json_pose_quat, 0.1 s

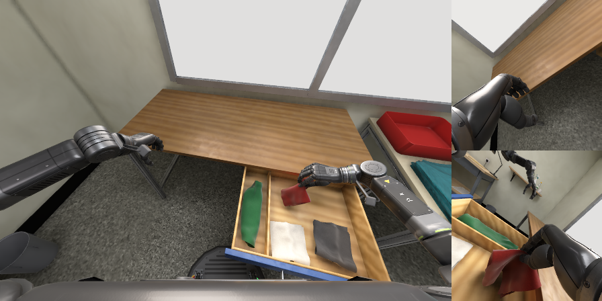R 377 -318 882, 11 47 -87, 19 85 49, 0, tips 15 36 125, 22 50 125, 3 49 127, -12 47 122, -28 49 109. L 440 271 993, 8 -2 -100, -97 21 -8, 56, tips 15 -11 125, 21 -82 125, 4 -83 126, -13 -83 121, -27 -85 109. Base. Head 0 49. Camera 72 -1 1446, 66 0 -75, 0 -100 0
{"right": {"position": [0.377, -0.318, 0.882], "rotation": [0.027, 0.107, 0.962, 0.249], "gripper": 0.000, "thumb": [0.015, 0.036, 0.125], "index": [0.022, 0.050, 0.125], "middle": [0.003, 0.049, 0.127], "ring": [-0.012, 0.047, 0.122], "little": [-0.028, 0.049, 0.109]}, "left": {"position": [0.440, 0.271, 0.993], "rotation": [0.026, -0.628, 0.777, -0.033], "gripper": 0.056, "thumb": [0.015, -0.011, 0.125], "index": [0.021, -0.082, 0.125], "middle": [0.004, -0.083, 0.126], "ring": [-0.013, -0.083, 0.121], "little": [-0.027, -0.085, 0.109]}, "base": [0.000, 0.000, 0.000], "head": [-0.001, 0.849]}

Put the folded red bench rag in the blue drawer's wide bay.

{"right": {"position": [0.372, -0.331, 0.873], "rotation": [0.029, 0.107, 0.965, 0.237], "thumb": [0.017, 0.062, 0.116], "index": [0.020, 0.036, 0.120], "middle": [0.005, 0.040, 0.122], "ring": [-0.012, 0.048, 0.122]}}
